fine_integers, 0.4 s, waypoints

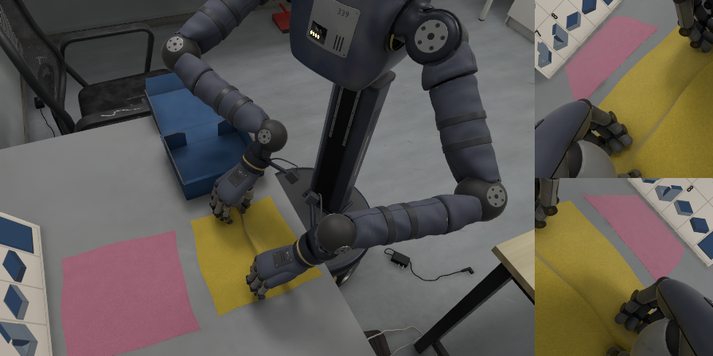R 480 61 815, 1 0 -100, 99 -14 1, 27, tips 15 25 124, 21 67 126, 4 67 126, -13 68 121, -28 70 109. L 545 237 815, 2 -2 -100, -79 61 -2, 27, tips 15 -25 124, 21 -68 125, 4 -68 126, -12 -68 122, -28 -70 109. Base. Camera 861 469 1633, -49 -41 -77, -69 72 6
48033,6107,81516,23625,20571,118,2693,1464,2549,12425,2107,6737,12582,438,6747,12555,-1266,6845,12144,-2783,6995,10943,54456,23741,81543,-13767,28161,-320,2734,1496,-2541,12443,2102,-6785,12549,434,-6764,12558,-1238,-6819,12197,-2802,-6981,10916,0,0,0

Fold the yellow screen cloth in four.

47982,6095,81027,23761,20427,130,2671,1541,2476,12416,2105,6760,12484,338,6848,12548,-1261,6759,12140,-2775,6965,10942,54406,23748,81012,-13922,28144,-368,2743,1504,-2570,12391,2101,-6712,12502,433,-6704,12511,-1235,-6788,12191,-2798,-7000,10917,0,0,12
